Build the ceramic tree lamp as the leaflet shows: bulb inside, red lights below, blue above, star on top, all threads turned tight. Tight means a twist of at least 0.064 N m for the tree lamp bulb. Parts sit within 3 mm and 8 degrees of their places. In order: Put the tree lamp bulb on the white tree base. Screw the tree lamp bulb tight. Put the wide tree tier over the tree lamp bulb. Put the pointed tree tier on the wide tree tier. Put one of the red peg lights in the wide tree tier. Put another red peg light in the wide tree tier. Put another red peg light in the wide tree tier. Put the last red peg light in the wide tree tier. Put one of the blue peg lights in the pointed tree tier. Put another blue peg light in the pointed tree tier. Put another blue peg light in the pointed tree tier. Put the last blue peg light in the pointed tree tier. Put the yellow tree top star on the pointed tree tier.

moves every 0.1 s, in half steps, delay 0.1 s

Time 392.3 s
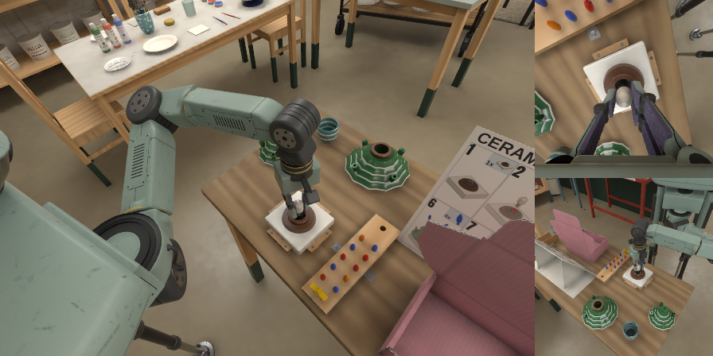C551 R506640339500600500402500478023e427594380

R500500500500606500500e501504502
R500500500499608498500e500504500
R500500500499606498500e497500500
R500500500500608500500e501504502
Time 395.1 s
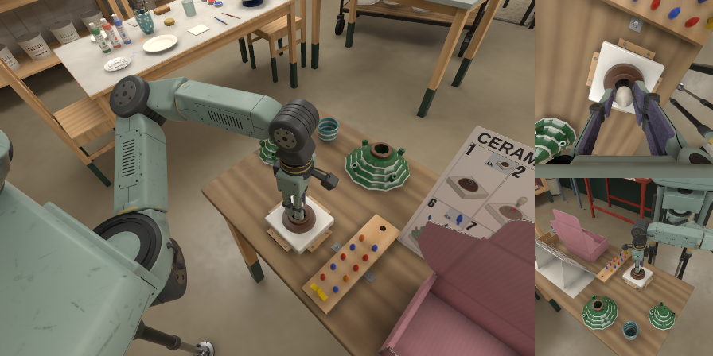C551 R506640339500600500460500408033e423585376

R500500500500392500500e501502502
R500500500498392501500e500500500
R500500500498392501500e503504500
R500500500501392502500e499494498
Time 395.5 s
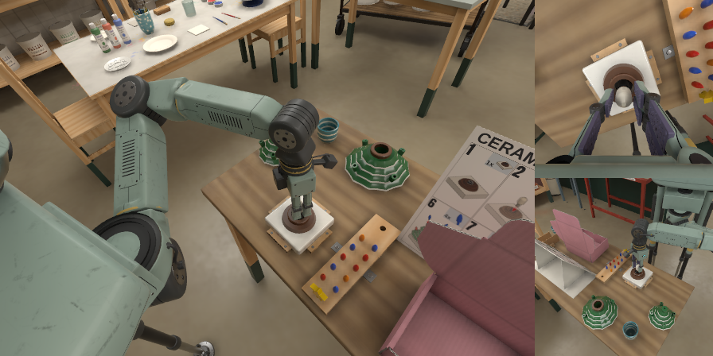C551 R506640339500600500536500407033e423585376

R500500500501392502500e503500500
R500500500501390502500e499494498
R500500500500390500500e498504501
R500500500500390500500e500506503
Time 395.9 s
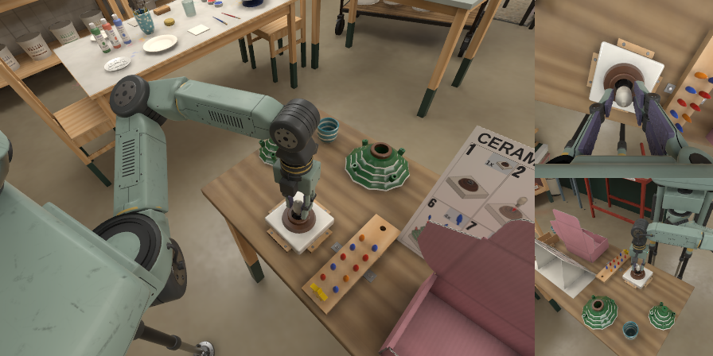C551 R506640339500600500591500458033e424585376

R500500500500394500500e500500500
R500500500500392500500e495476489
R500500500500398500500e497490495
R499500498500434500500e501504502
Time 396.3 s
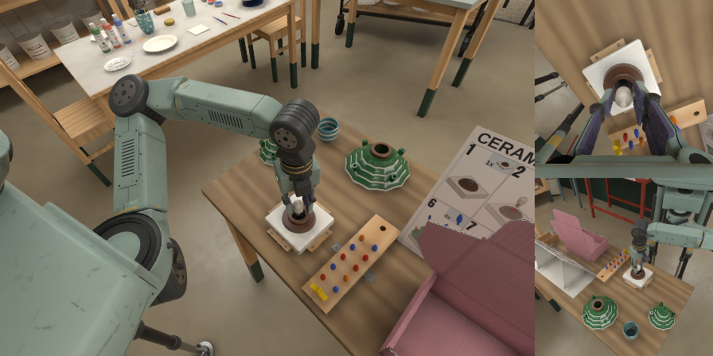C551 R506640339500600500595500532033e423583375

R500500500500474500500
hold
R500500500500500500489
hold
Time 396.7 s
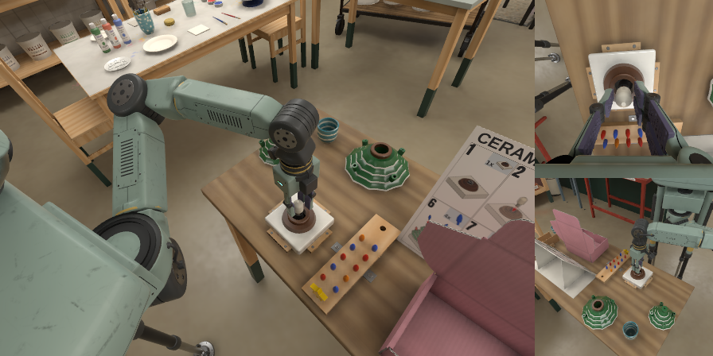C551 R506640339500600500581500559033e423584376

hold
hold
hold
hold
R502500499500500500497
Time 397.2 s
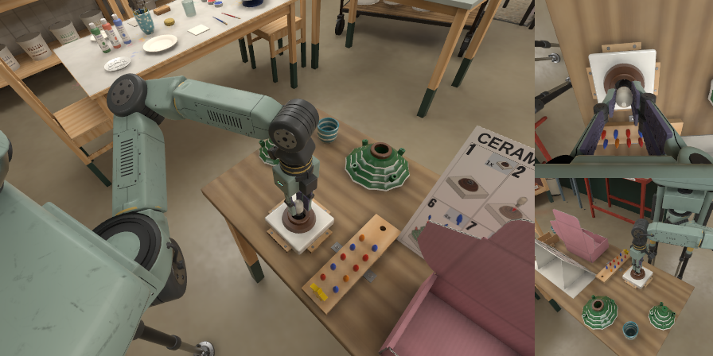C551 R506640339500600500581500559024e423584376

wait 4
R502500499500542500500
R502500499500586500500e514548520
R500500500499608498500
R500500500499610498500
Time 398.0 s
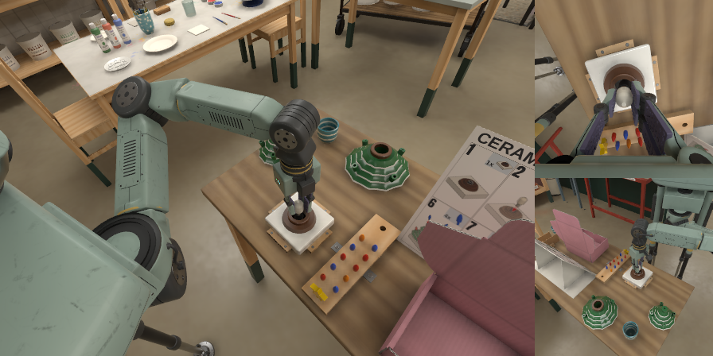C551 R506640339500600500590500543023e425588377

R500500500500608500500e510522507
R500500500500608500500e508514504
R500500500500608500500e497496500
R500500500499608498500
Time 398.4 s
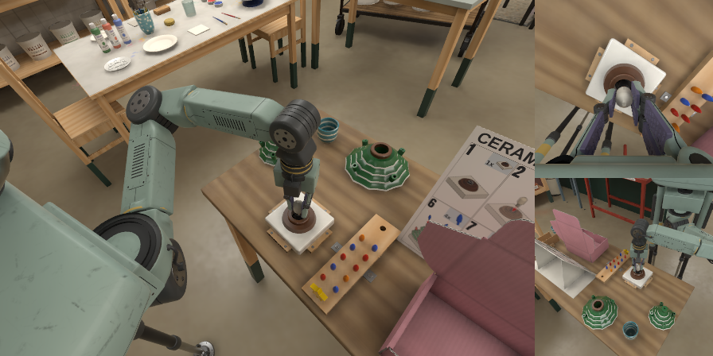C551 R506640339500600500591500458023e427595380

R500500500500608500500e497498500
R500500500500606500500e501504502
R499500498500606500500e499494498
R500500500500610500500e496498501
